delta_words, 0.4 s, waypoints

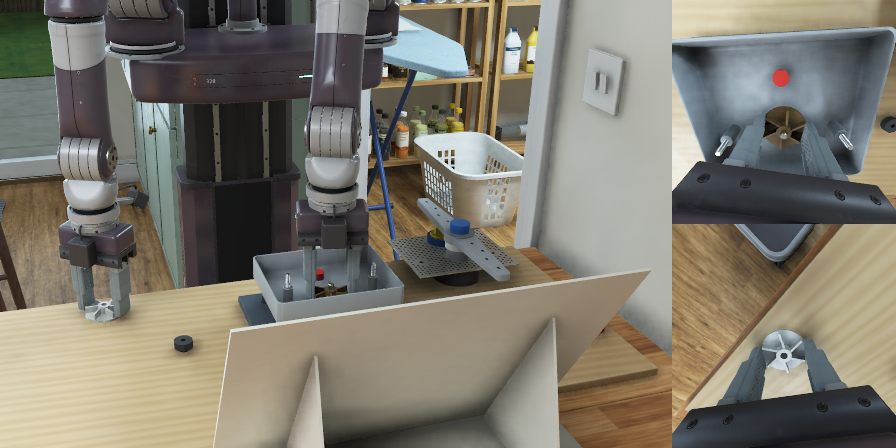R -325 609 1089, 0 100 1, 95 0 -33, 49. L 4 559 1056, 0 100 0, 100 0 8, 47. Base. Camera 1519, 1 40 92, 100 -2 0

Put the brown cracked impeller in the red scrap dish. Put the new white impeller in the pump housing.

R up 5 tipaway 0 close 12 L up 4 close 10 B500500500
